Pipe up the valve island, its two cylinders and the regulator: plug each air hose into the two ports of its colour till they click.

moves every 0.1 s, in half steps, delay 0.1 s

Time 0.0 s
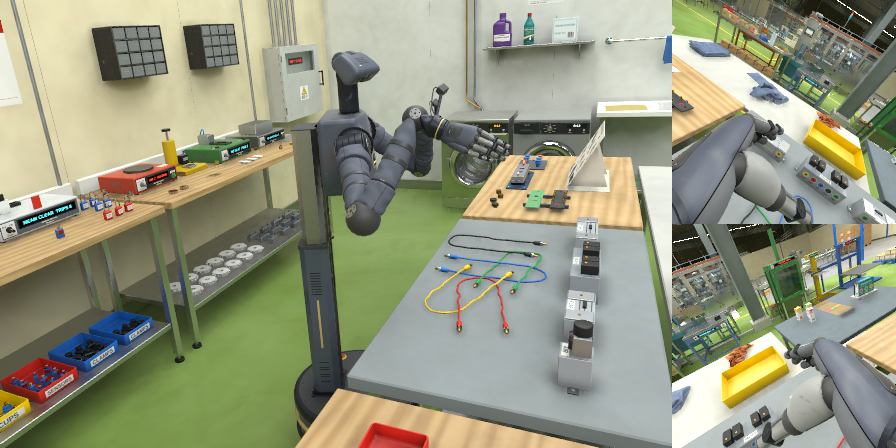C519 R599577603581555523532491406096t515488623i521606624m504606625r487607622l472604602e508615587 L614598710530545416405502467096t515512623i521394624m504394625r487393622l472396602e578633801

hold
B500500503
B500500511
B500500522
R503500503 L500500503 B500500533
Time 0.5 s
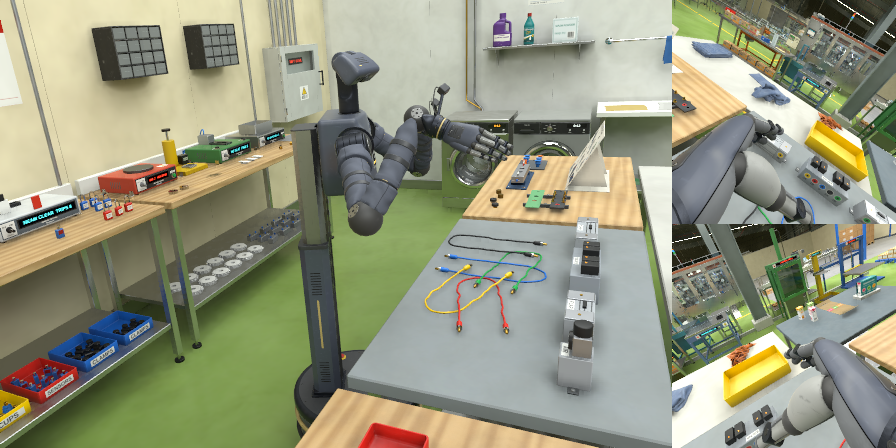C519 R601577605580554524534491406096t515488623i521606624m504606625r487607622l472604602e510615587 L614598712532545416406502466096t515512623i521394624m504394625r487393622l472396602e578633802

L501500504 B500500543
R501498504 L501500504 B500500552
B500500560
B500500567
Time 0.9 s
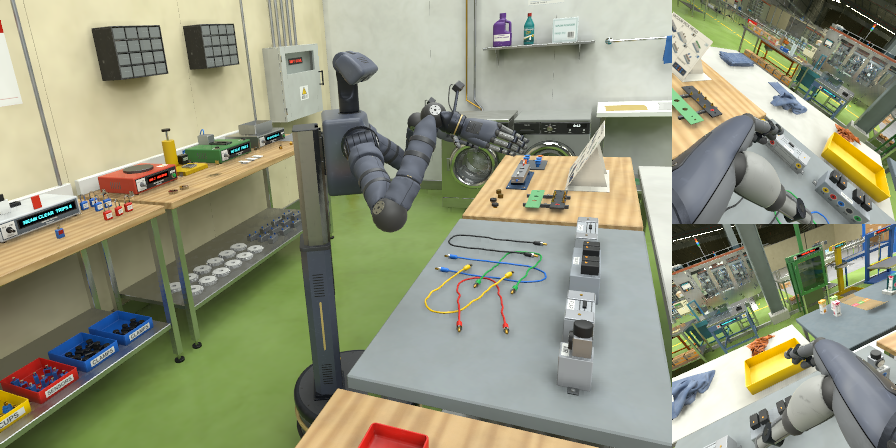C519 R616577622576554535547491412096t515488623i521606624m504606625r487607622l472604602e526614590 L614598729543545421412502453096t515512623i521394624m504394625r487393622l472396602e567633812

R500500503 L499500501 B500500572
B500500576
L500500503 B500500578
B500500580
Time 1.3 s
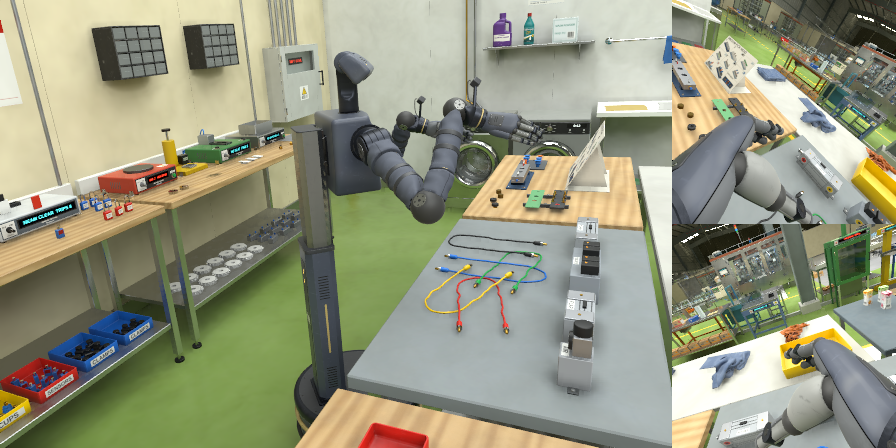C519 R635577651567555551565491424096t515488623i521606624m504606625r487607622l472604602e554614600 L609598756559545433424502435096t515512623i521394624m504394625r487393622l472396602e546633825

L499500501 B500500580
B500500578
B500500573
B500500568
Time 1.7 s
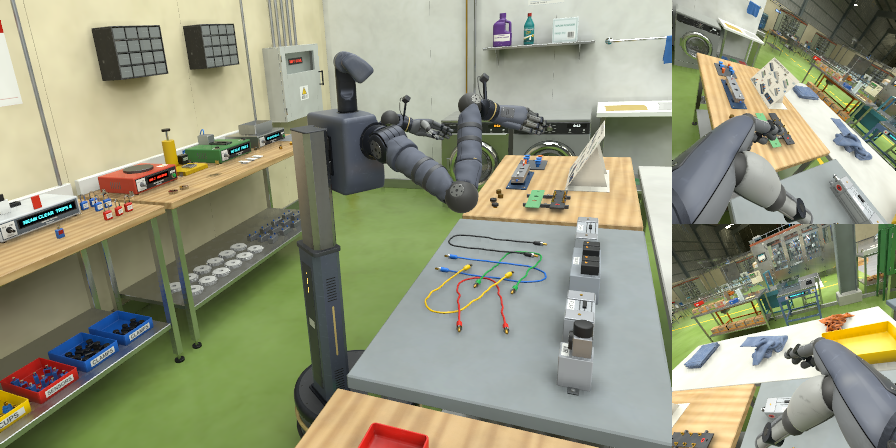C519 R648577687553555565581491442096t515488623i521606624m504606625r487607622l472604602e581614617 L598598782573545448442502419096t515512623i521394624m504394625r487393622l472396602e519633835

B500500562
B500500555
L500500497 B500500546
R500500497 B500500537
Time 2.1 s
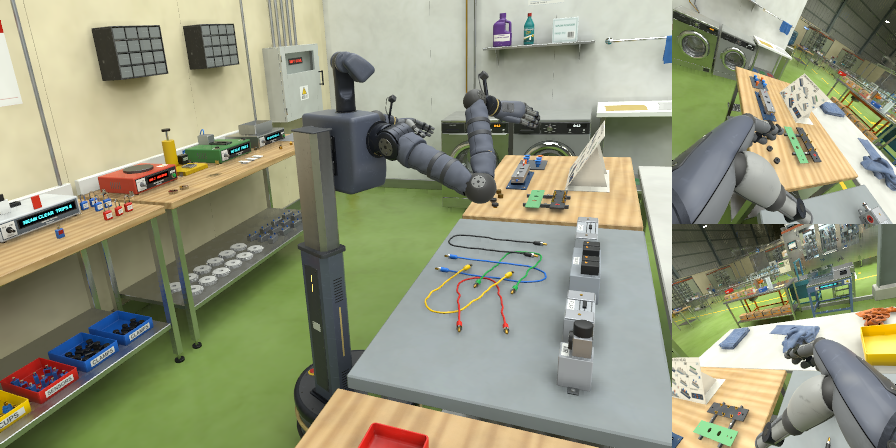C519 R652577715540555574590491457096t515488623i521606624m504606625r487607622l472604602e599614635 L585598800581545462457502410096t515512623i521394624m504394625r487393622l472396602e498633837

B500500527
L501498499 B500500516
R500500494 L503498497 B502500505
B512500500
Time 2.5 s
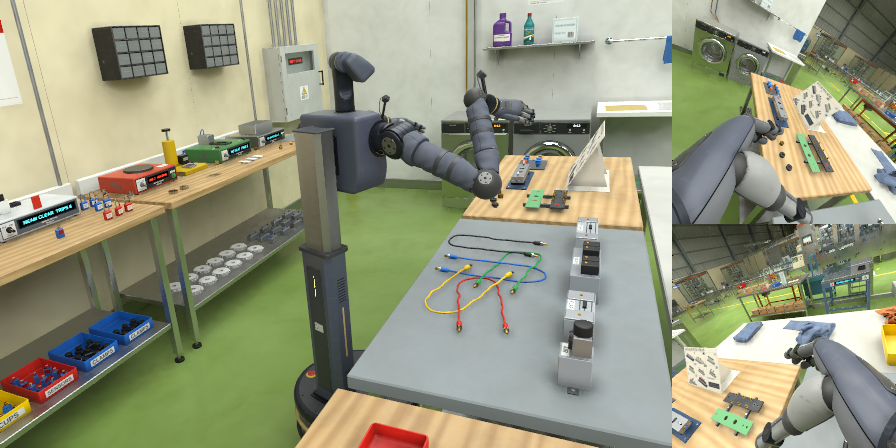C519 R652577726535555576593491464096t515488623i521606624m504606625r487607622l472604602e606614645 L579598806584545468464502407096t515512623i521394624m504394625r487393622l472396602e488633837

R501500499 B527500500
B537500501
B536500501
B525500501
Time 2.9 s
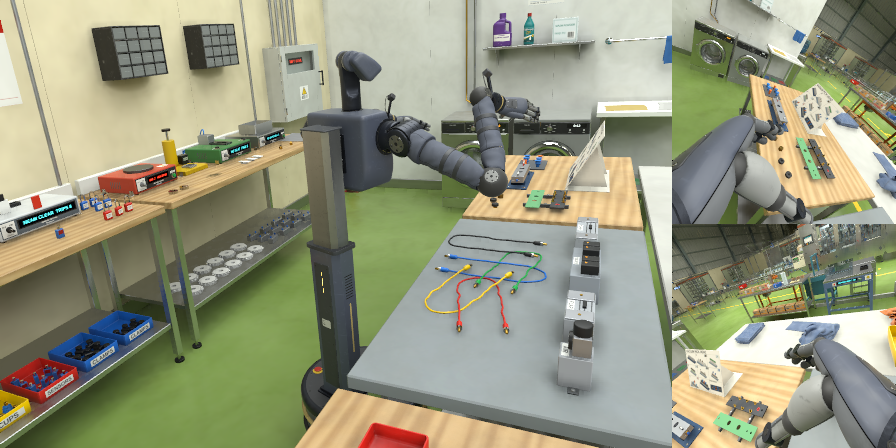C519 R660577733535554576593491464096t515488623i521606624m504606625r487607622l472604602e613615652 L588598814584545469464502407096t515512623i521394624m504394625r487393622l472396602e495633844

hold
hold
hold
hold
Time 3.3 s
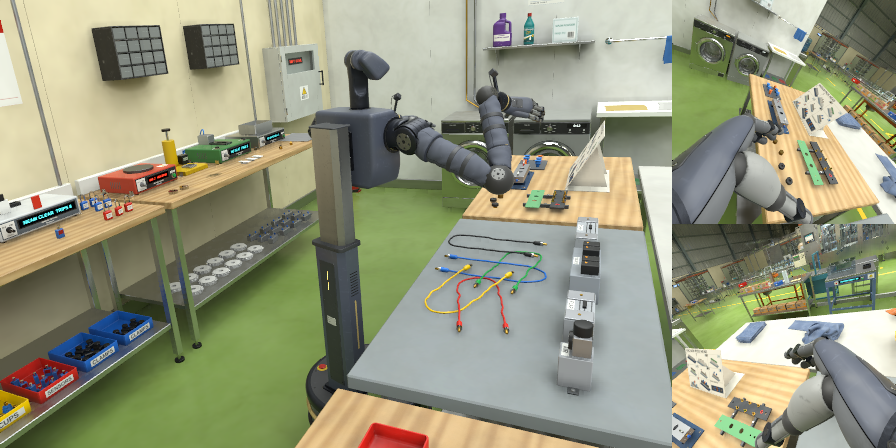C519 R664577737535555576593491464096t515488623i521606624m504606625r487607622l472604602e618615657 L591598817584545468464502407096t515512623i521394624m504394625r487393622l472396602e499633848

hold
hold
R507504507 L505504506
hold
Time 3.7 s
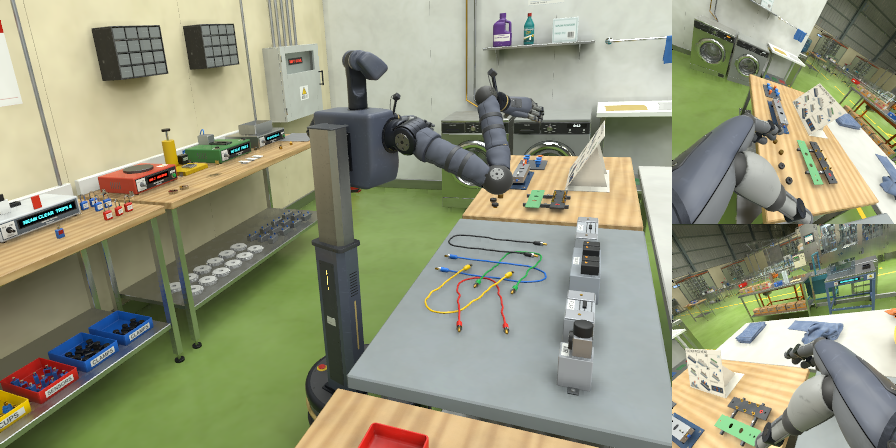C519 R664577738534555576593492464096t515488623i521606624m504606625r487607622l472604602e618615656 L592599818584545468464501407096t515512623i521394624m504394625r487393622l472396602e499633848

hold
hold
hold
Ri501500500r500495501
